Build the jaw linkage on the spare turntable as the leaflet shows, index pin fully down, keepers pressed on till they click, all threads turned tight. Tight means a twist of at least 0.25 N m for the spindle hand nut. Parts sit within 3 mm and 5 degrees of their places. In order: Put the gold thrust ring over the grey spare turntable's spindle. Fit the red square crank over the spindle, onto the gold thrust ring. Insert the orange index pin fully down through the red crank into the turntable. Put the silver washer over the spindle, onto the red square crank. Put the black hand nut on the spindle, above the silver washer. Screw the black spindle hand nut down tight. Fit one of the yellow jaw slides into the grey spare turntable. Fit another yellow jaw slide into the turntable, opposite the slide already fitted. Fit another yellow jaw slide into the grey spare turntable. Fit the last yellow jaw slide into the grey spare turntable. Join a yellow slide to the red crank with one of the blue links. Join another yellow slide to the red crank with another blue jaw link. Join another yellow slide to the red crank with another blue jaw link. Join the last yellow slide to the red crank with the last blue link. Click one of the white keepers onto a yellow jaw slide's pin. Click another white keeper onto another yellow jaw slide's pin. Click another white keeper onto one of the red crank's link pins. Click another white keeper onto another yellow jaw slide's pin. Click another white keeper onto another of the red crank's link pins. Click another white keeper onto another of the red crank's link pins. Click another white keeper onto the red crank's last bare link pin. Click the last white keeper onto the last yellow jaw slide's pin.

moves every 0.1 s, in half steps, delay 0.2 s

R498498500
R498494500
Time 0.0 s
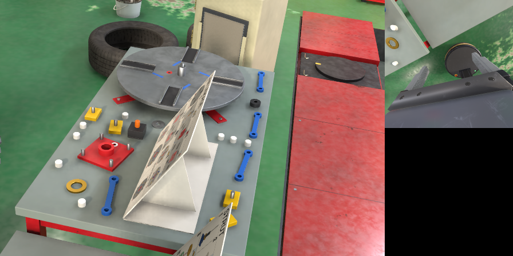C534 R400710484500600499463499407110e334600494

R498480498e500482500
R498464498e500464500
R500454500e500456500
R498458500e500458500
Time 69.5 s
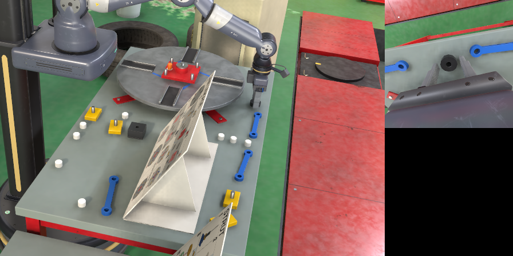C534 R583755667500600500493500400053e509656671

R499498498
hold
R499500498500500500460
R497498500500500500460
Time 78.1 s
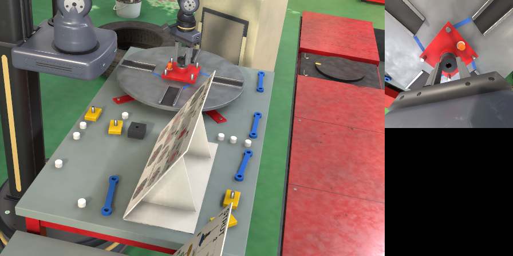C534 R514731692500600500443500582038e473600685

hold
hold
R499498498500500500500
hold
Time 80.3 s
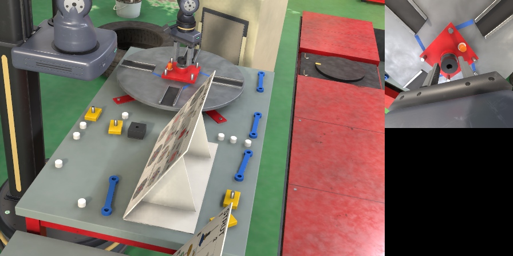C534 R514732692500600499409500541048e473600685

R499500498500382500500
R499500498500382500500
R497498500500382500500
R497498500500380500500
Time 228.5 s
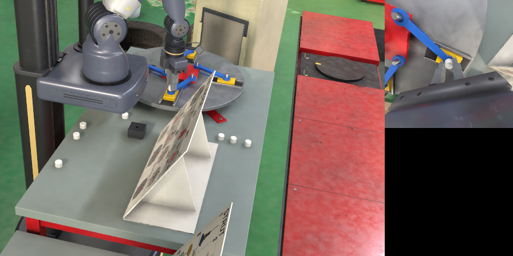C534 R506737651500600500548500412020e496595646

R499500498
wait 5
R499498498
R499496498
R499494498
hold
hold
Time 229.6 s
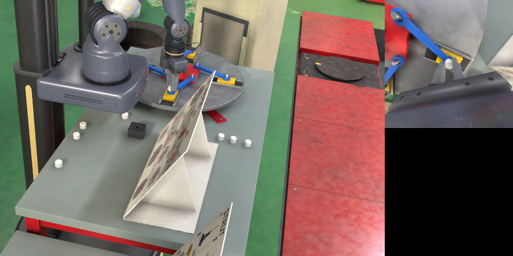C534 R506737651500600500548500412020e495595646

hold
R500500497
R499502498500500500510
hold
hold
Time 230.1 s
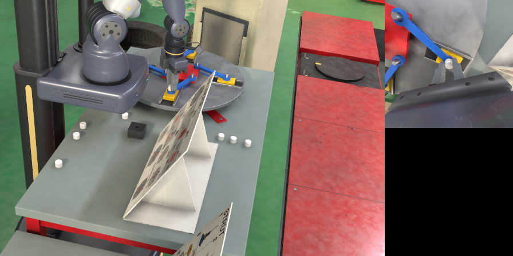C534 R506737651500600500548500412020e496595646

hold
R502498499
R502488499
R502478496500500500505
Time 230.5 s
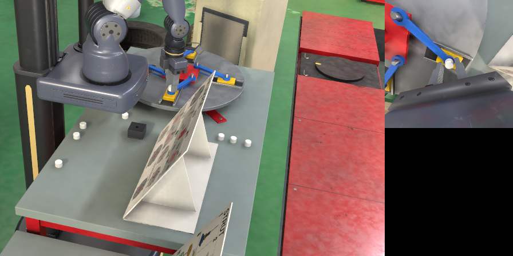C534 R506737651500600500548500412030e496595646

R515472487
R535472474
R562478456
R585484440
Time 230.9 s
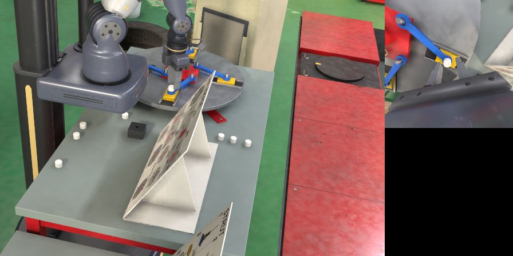C534 R509731648500600500548500412035e491591642

R599490431
R603496433
R609504441
R613510451
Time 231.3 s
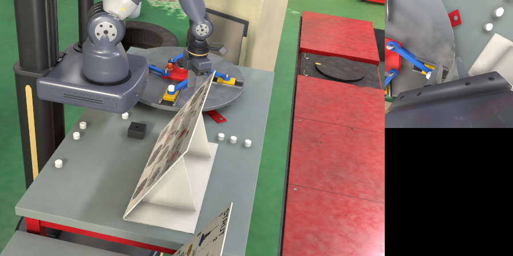C534 R530729635500600501548501412035e497593632

R617518466
R614524478
R603526467
R588526446
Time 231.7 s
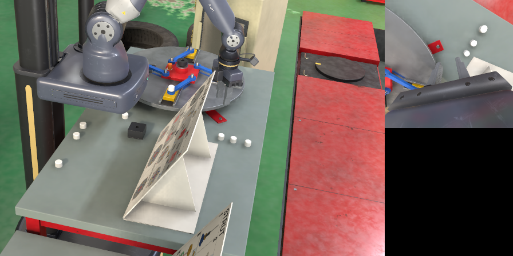C534 R554732627499600500548501412035e510603628

R564524427499500498500
R548524417
R528520427
R514516447
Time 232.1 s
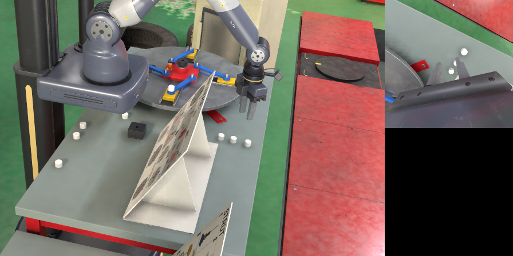C534 R570738612499600500548500412035e520613619

R503512469
R498510481
hold
hold
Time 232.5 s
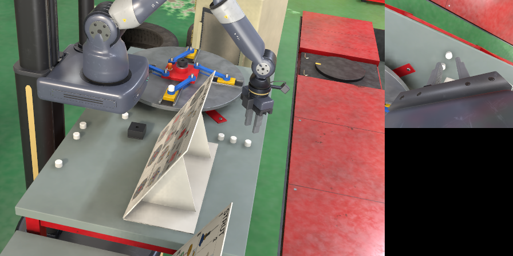C534 R572741604499600500548500412035e522616615

hold
hold
hold
hold
R497498500
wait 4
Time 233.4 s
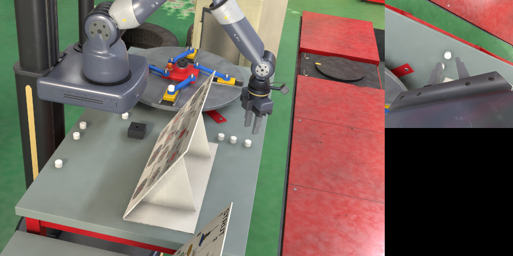C534 R572741604500600500548500412035e522616614

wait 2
R498508501
R497522503
R495538504502498499500
R494550505
R496548501
R497536500
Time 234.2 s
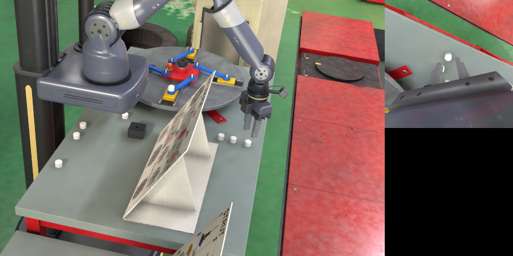C534 R571748605500600500549500413035e526621614

R497524500
R497516500
hold
hold
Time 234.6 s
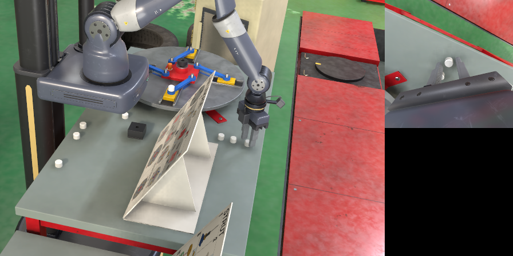C534 R571755605500600500549500413035e528625613

R497498500500500500465
hold
hold
hold
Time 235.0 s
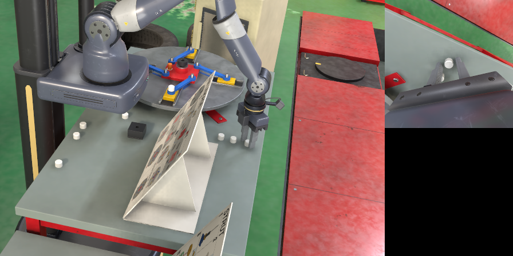C534 R571756605500600500549500413028e528625613

hold
hold
R500496500
R500484500
R499470498
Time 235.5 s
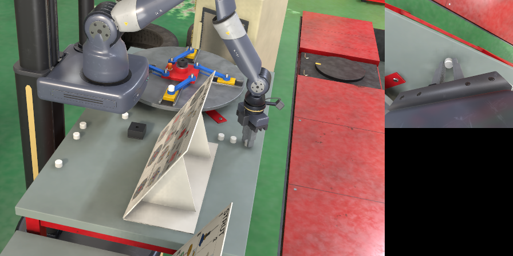C534 R571756605500600500549500413020e528625613

R497456500
R497452500
R498462501
R500476500
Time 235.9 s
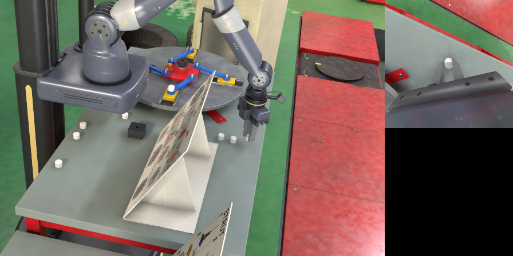C534 R571748605500600500549500413020e525619614

R499488498
hold
hold
hold
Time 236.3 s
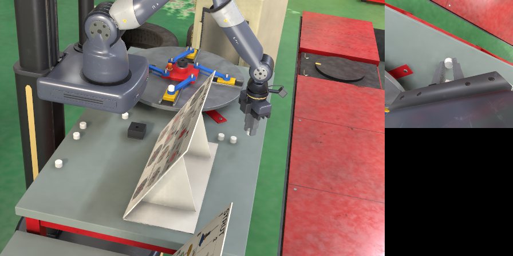C534 R571744605500600500549500413020e523617614

R495488509
R489476522
R478466549
R470460577
R463462600
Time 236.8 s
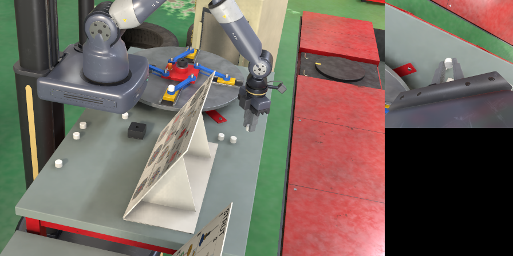C534 R569740610500600500549500413020e521613618

R462468611
R464472620
R470476621
R477484623
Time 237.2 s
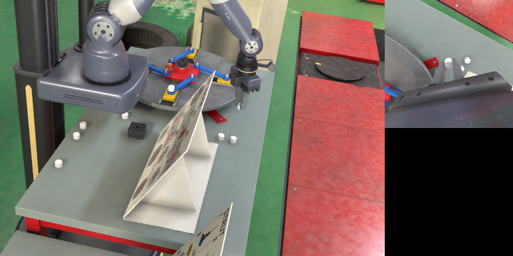C534 R562733633500600499549499413020e514606632

R484488625
R489488625
R490488620
R488488611
